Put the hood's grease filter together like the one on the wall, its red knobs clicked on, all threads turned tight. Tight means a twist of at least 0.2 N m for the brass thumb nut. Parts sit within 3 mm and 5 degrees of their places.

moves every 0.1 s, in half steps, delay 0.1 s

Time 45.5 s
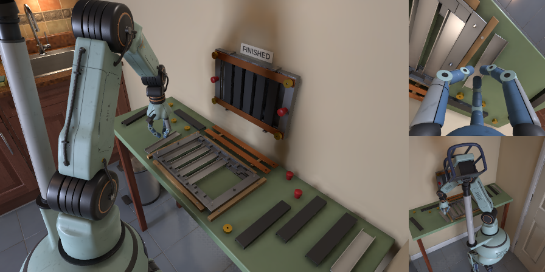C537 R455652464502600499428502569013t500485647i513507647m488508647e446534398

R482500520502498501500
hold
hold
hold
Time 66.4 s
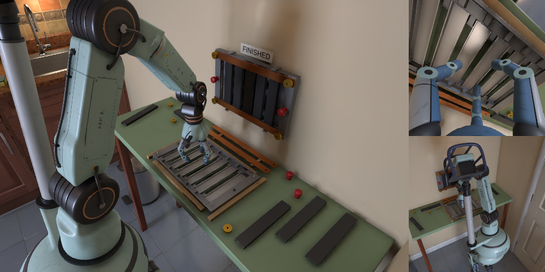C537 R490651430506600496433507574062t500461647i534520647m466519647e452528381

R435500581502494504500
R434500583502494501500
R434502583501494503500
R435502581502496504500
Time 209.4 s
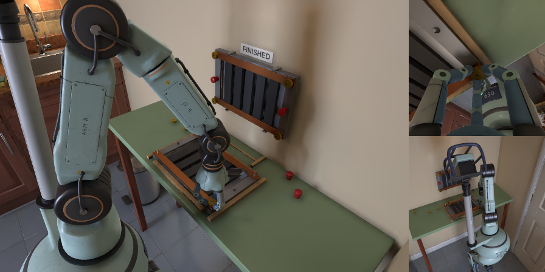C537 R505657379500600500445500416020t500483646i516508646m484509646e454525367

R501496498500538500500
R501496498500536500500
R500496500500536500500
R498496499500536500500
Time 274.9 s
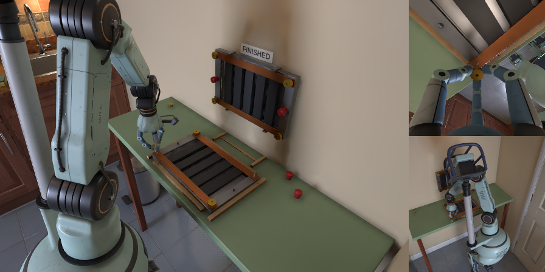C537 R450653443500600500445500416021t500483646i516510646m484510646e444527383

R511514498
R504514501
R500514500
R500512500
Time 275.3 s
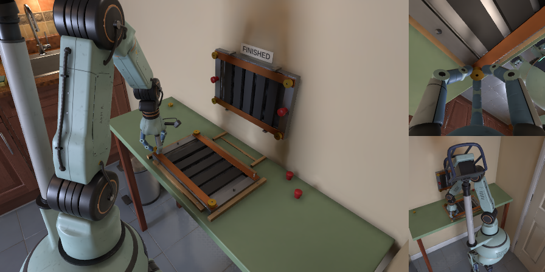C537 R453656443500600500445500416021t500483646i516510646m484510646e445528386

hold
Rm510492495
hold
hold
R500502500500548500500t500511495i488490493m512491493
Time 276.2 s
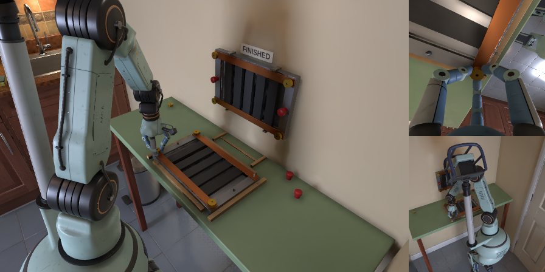C537 R452657443500600501409501459021t500483646i517509646m484510645e445528386

R500500500499614502500
R500502500499614502500
R500502500500612500500
R500502500500616500500
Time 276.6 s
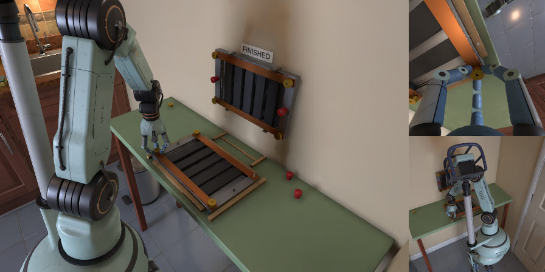C537 R453657443500600500414500551021t500482646i517508646m484509645e445528386

R500502500500614500500
R500500500500616500500
R500500500502614501500
R500502500502616501500
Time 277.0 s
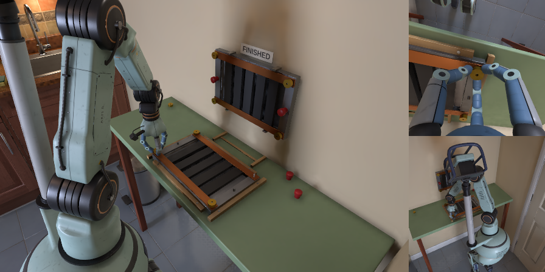C537 R453657443501600500472500596021t500482646i517508646m484509645e445528386

R500502500500616500500
R499500502500614500500t500513494i486493493m511490493
R499500502502612501500
R500502500502614501500
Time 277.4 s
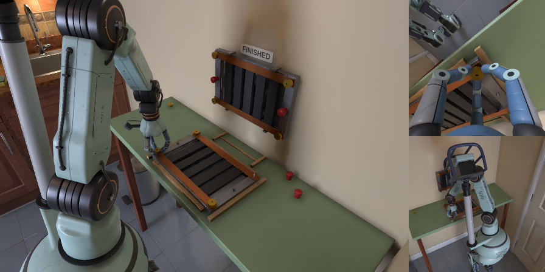C537 R452657443501600500563500578020t500482646i516509646m484509646e445528386

R502500501500614500500
R502500501500612500500
R500502500502614501500
R500500500502614501500
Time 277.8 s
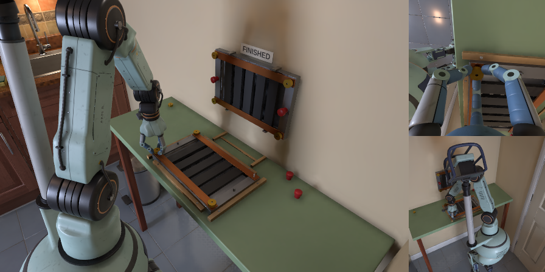C537 R452657443500600500599500513020t500482646i516509646m484509646e445528387

R500500500500614500500i488491494
R500500500500614500500
R502500501500612500500
R502500501500614500500
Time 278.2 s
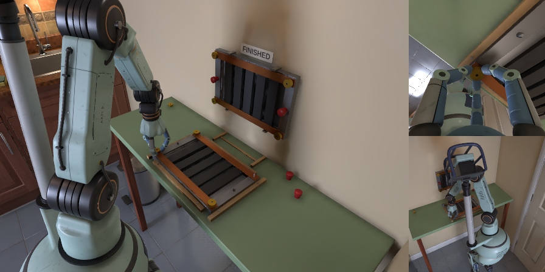C537 R452657443500600500575500434021t500482646i516509646m484509646e445528386

R499500502500606500500
R499500502500566500500
R502500501500524500500
hold
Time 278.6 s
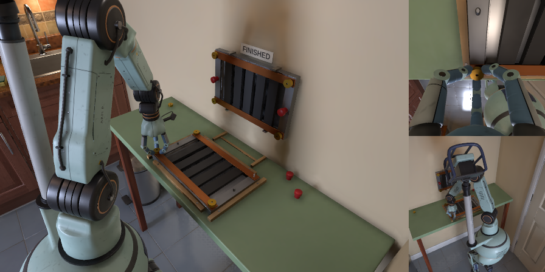C537 R452657443500600500514500401021t500482646i516509646m484509646e445528386

hold
R500500500500498500500t500507497i494495497m506495497
R500498500500488500500t500499500i500499500m501500500
R500498500500448500500t500498500i502501500m498501500
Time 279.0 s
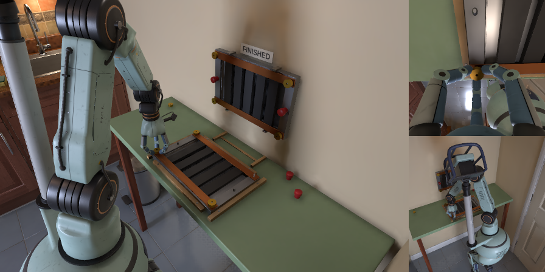C537 R452657443500600500513500401021t500482646i516509646m483509646e445528386

R500500500500404500500t500497500i503501500m498501500
R500500500500386500500
R500500500498382499500m499501500
R500500500498382499500m501500500
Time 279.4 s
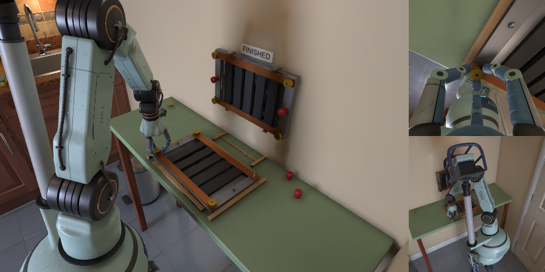C537 R453657443501600500582500442027t500479646i519511646m481510646e445528386

R500500500500384500500t500499500m501500500
R500500500499382502500m500501500
R500500500499382502500t500499500i500501500
R500500500500382500500
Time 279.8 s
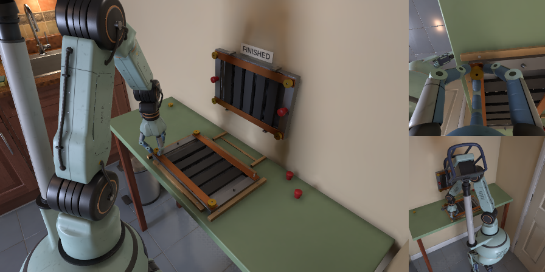C537 R452657443500600500599500516028t500478646i519511646m481511646e445528386

R500500500500382500500m499500500
R500500500500380500500t500499500i501500500
R500500500500382500500
R500500500500382500500
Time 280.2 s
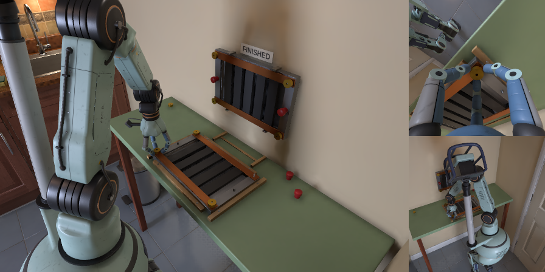C537 R452657443500600500539500592029t500477646i520511647m481511646e445528386

R500500500500384500500
R500500500500382500500
R500500500500380500500
R500500500500380500500
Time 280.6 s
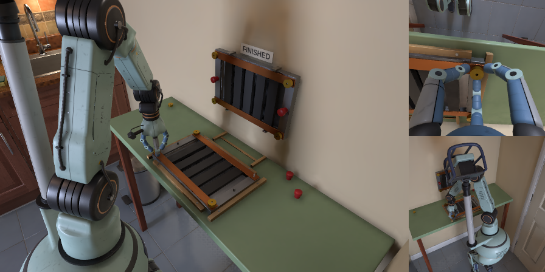C537 R452657443500600500452500588030t500477646i520511647m481511646e445528386

R500500500500382500500
R500500500500382500500
R500500500500382500500
R500500500500382500500
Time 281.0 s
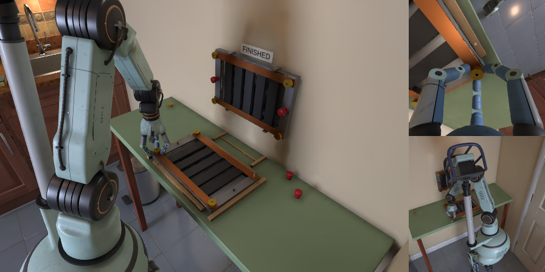C537 R452657443500600500402500518030t500477646i520511647m480511646e445528386

R500500500500382500500
R500500500500380500500
R500500500501382498500
R500500500501380498500
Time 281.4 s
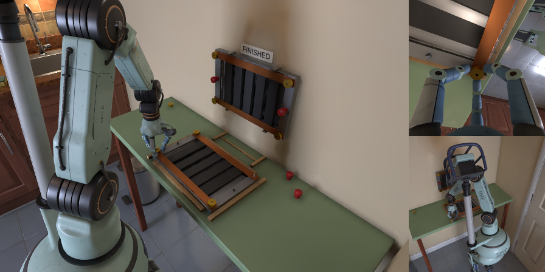C537 R453657443500600500425500434030t500477646i520511647m480511646e445528386

R500500500500390500500
R500500500500432500500
hold
hold
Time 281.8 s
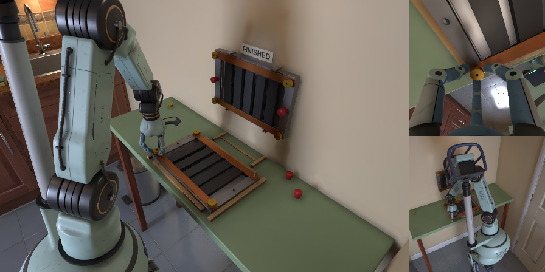C537 R452657443500600500468500405030t500477646i520511647m480511646e445528386

R500500500500500500500
hold
Rt500505500i496498500m503498501
hold
R500500500500502500500i496498500m504498500
Rt500500501m505498500
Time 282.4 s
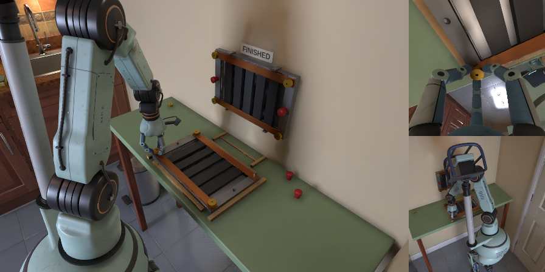C537 R452657443500600500468500405024t500480647i518510647m482510647e445528386

R500500500500510500500t500502499i496498498m504498498
R500500500500552500500t500508496i490495495m510495495
R500500500500594500500t500510495i487493493m512493493
R500500500500614500500t500510495m512492493
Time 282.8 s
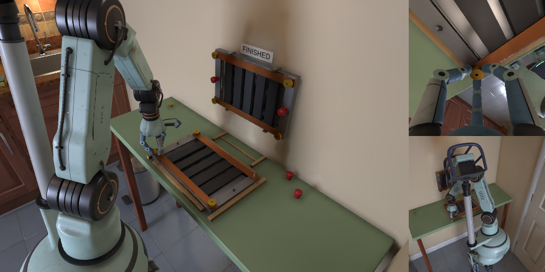C537 R452657443500600500436500423021t500482646i517509646m484510647e445528386

R500500500500620500500t500510496i485493493m513491493
R500500500500618500500t500511495i484493492m514490492
R500498500500620500500t500512495i483493491m515489491
R500498500500620500500
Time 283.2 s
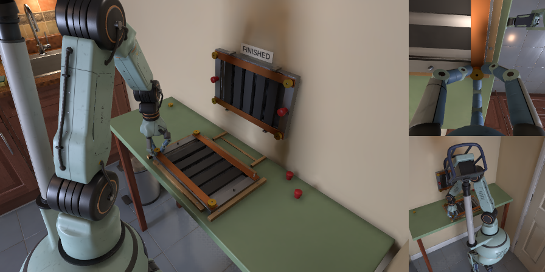C537 R452657443500600500400500502020t500482646i517508646m484509646e445528386

R499500502500620500500
R499498502500620500500
R500498500500618500500
R500500500500620500500
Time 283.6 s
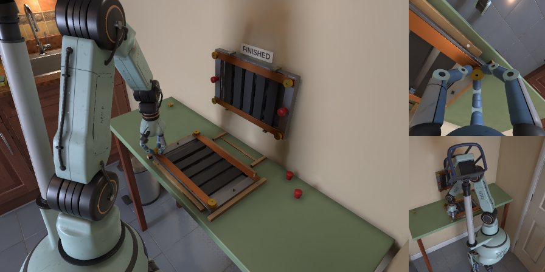C537 R452657443501600500440501580020t500482646i516508646m484509646e445528386

R500498500500618500500
R502498501502618501500
R502498501502618501500
R500498500500616500500
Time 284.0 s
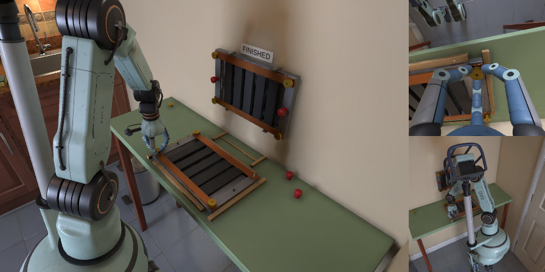C537 R452657443500600500513500599020t500482646i516508646m484509646e445528386

R500498500500620500500
R500498500500620500500
R500498500500618500500t500512494i483494492m515489491
R500498500500620500500
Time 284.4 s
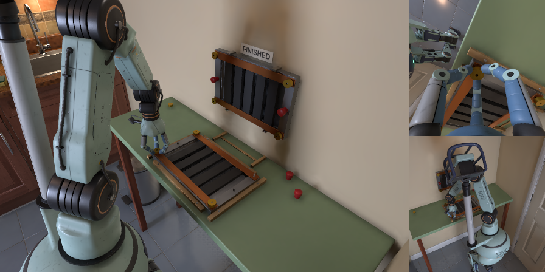C537 R452657443500600500591500541020t500482646i516508646m484509646e445528387

R500498500500618500500
R500498500500620500500
R501498498500618500500
R501498498501620498500
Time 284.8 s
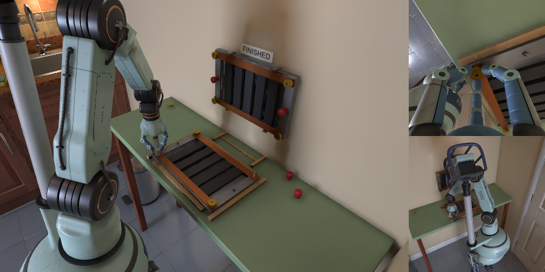C537 R452657443500600499590500456020t500482646i516509646m484509646e445528387

R500498500501620498500
R498498499500620500500
R498498499500610500500
R500498500500570500500
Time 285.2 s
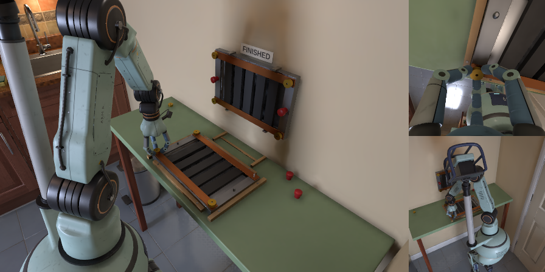C537 R453657443500600500523500403020t500482646i516509646m484509646e445528387

hold
R498498499500504500500t500510496i486495494m513490493
Rt500508497i489496495m510491494
Rt500509496i487496494m511491493
Rt500507497i490496496m509493495
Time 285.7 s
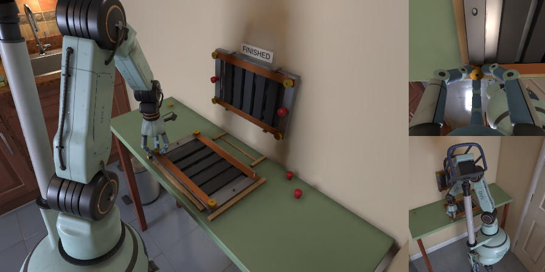C537 R453657443500600500512500401021t500482646i516509646m484509646e445528386

R500500500500498500500t500503499i496499499m503498499
R500500500500488500500t500499500i501501500m499501500
R498500499500448500500t500497500i503502500m498502500
R498500499500404500500t500497500m498502500
R500500500500386500500m498501500
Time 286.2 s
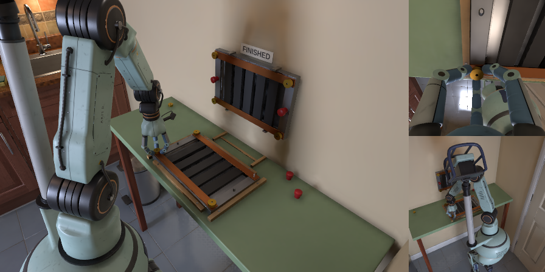C537 R452657443500600500530500405025t500480647i517510647m482510647e445528386

R500500500500380500500m498501500
R500500500500382500500t500499500i501500500
R500500500500380500500
R500500500500382500500t500499500
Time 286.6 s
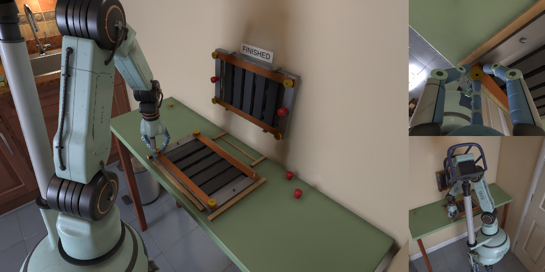C537 R452657443500600500596500472029t500478647i519511647m480511647e445528386

R500500500500380500500
R500500500500380500500
R500500500500382500500
R500500500500382500500
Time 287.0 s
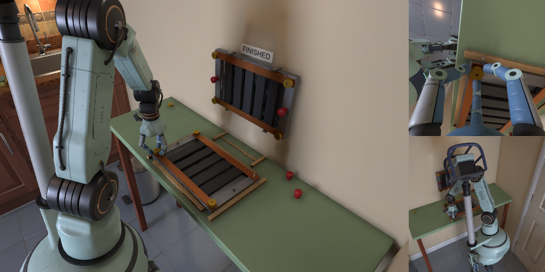C537 R452657443500600500582500557030t500477647i520511647m480511647e445528386

R500500500500382500500
R500500500500382500500
R500500500500380500500
R500500500500380500500
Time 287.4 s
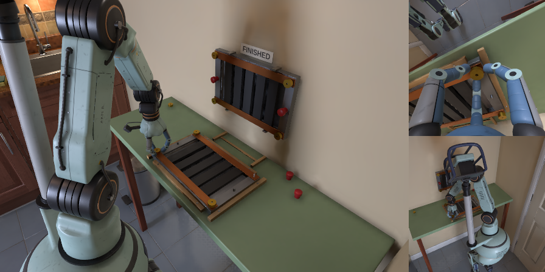C537 R452657443500600500518500598030t500477647i520511647m480511647e445528386

R500500500498382499500
R500500500498382499500
R500500500500380500500
R502500501500380500500
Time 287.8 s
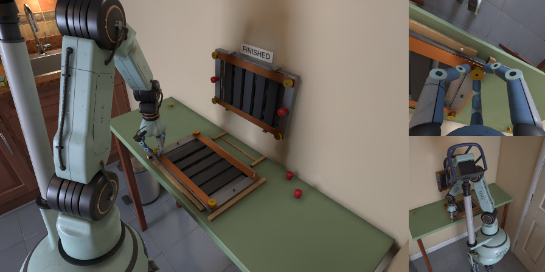C537 R452657443500600500427500568030t500477647i520511647m480511647e445528386

R500500500500380500500
R500500500500382500500
R500500500500382500500
R500500500500382500500
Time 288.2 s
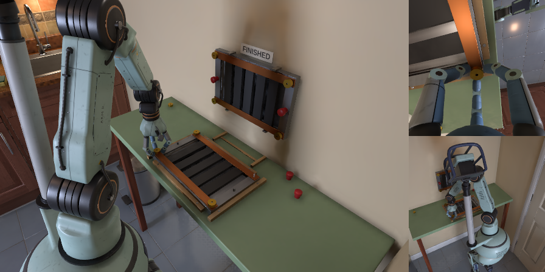C537 R452657443500600500401500485030t500477647i520511647m480511647e445528386

R500500500500382500500
R500500500500382500500
R500500500500390500500
R500500500500432500500
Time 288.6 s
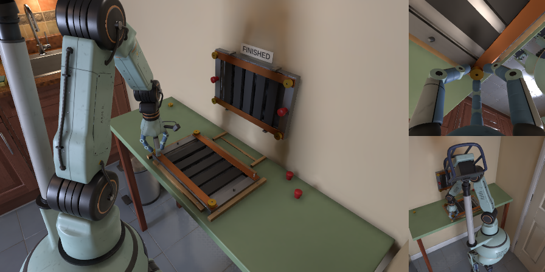C537 R452657443500600500450500414030t500477647i520511647m480511647e445528387

hold
hold
hold
Rt500505500i496498500m505498500
hold
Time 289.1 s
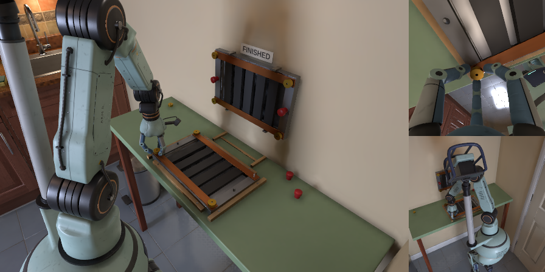C537 R452657443500600500468500405030t500477647i520511647m480511647e445528387

R500500500500502500500t500505500i496498500m505498500
R500500500500510500500t500500499i495498500m501500500
R500500500500550500500t500504498i496498498m505497498
R500500500500594500500t500509496i490494494m511493494
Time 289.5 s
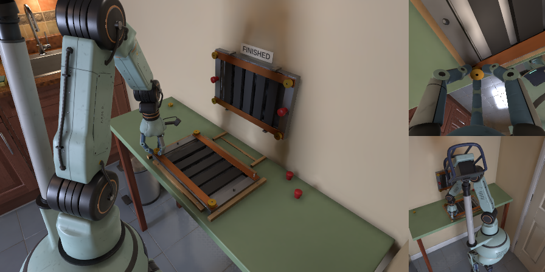C537 R452657443500600500465500406023t500480647i517510647m483510647e445528386

R500500500500616500500t500514494i485492491m515490491
R500500500500618500500t500514494i483492491m516489490
R500500500500618500500
R500500500500620500500m515489491
